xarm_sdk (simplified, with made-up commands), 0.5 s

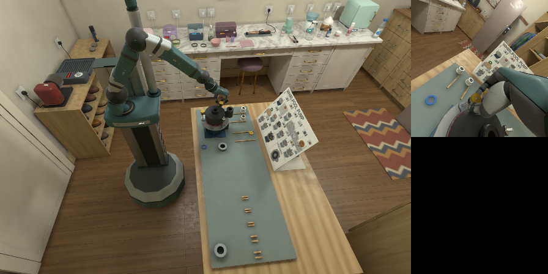R 49 587 1073, 0 1 -100, 1 100 1, 14, tips 17 26 124, 15 65 125, 6 45 69. Base. Camera 985 396 1921, -62 6 -78, 10 99 0
arm.set_servo_cartesian([48.6, 587.1, 1073.5, 179.6, 0.0, 179.6])
arm.set_gripper_position(123)
arm.move_thumb(16.6, 26.2, 124.2)
arm.move_index(15.1, 65.3, 125.5)
arm.move_middle(6.2, 44.9, 68.9)
base.move(0.0, 0.0, 0.0)

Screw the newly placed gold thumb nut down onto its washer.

arm.set_servo_cartesian([48.7, 587.2, 1073.5, 179.7, -0.1, 179.6])
arm.set_gripper_position(51)
arm.move_thumb(-1.5, 32.4, 124.4)
arm.move_index(31.2, 59.2, 125.6)
arm.move_middle(6.2, 44.8, 68.1)
